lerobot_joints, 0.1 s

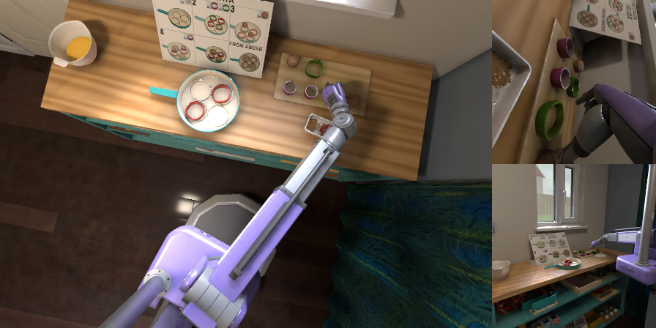R joints 11 81 177 45 -43 -116, 844 -74 68, 61 -27 -74, 40 92 0, 57, tips 15 -5 122, 16 99 120, 6 36 87, -9 31 78, -18 32 70. Torso joints 691. Base. Camera 364 61 1105, 7 4 -100, 47 -88 0
{"j1.pos": 11.3, "j2.pos": 80.9, "j3.pos": 176.7, "j4.pos": 44.7, "j5.pos": -42.5, "j6.pos": -115.6, "grip.pos": 62, "thumb_x.pos": 14.9, "thumb_y.pos": -4.7, "thumb_z.pos": 122.2, "index_x.pos": 15.6, "index_y.pos": 98.8, "index_z.pos": 120.0, "middle_x.pos": 6.0, "middle_y.pos": 36.3, "middle_z.pos": 86.9, "ring_x.pos": -8.6, "ring_y.pos": 31.2, "ring_z.pos": 78.1, "little_x.pos": -18.1, "little_y.pos": 32.2, "little_z.pos": 70.2, "t1.pos": 691.2, "forward.pos": 0.0, "left.pos": 0.0, "turn_left.pos": 0.0}

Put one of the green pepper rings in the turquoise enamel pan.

{"j1.pos": 11.3, "j2.pos": 80.4, "j3.pos": 177.8, "j4.pos": 45.1, "j5.pos": -42.2, "j6.pos": -116.1, "grip.pos": 58, "thumb_x.pos": 14.9, "thumb_y.pos": -1.7, "thumb_z.pos": 122.2, "index_x.pos": 15.6, "index_y.pos": 95.8, "index_z.pos": 121.1, "middle_x.pos": 6.2, "middle_y.pos": 36.5, "middle_z.pos": 86.4, "ring_x.pos": -8.6, "ring_y.pos": 31.4, "ring_z.pos": 77.5, "little_x.pos": -18.3, "little_y.pos": 32.6, "little_z.pos": 69.9, "t1.pos": 691.1, "forward.pos": 0.0, "left.pos": 0.0, "turn_left.pos": 0.0}
